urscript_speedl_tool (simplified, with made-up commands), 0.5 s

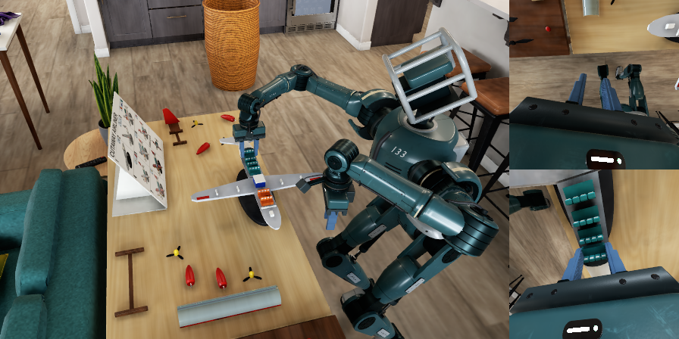R -15 940 1236, 0 100 0, -97 0 -25, 39. L 196 781 744, -1 100 0, 1 0 100, 29. Base. Camera 1069, 0 64 77, 100 -1 0

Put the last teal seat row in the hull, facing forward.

right: speedl(in_tool([-0.001, 0.001, 0.014, 0.00, 0.00, 0.00]), a=5)
right: rq_move(190)
left: speedl(in_tool([0.000, 0.000, 0.000, 0.00, 0.00, 0.00]), a=5)
left: rq_move(188)
set_base([0.000, 0.000, 0.000])
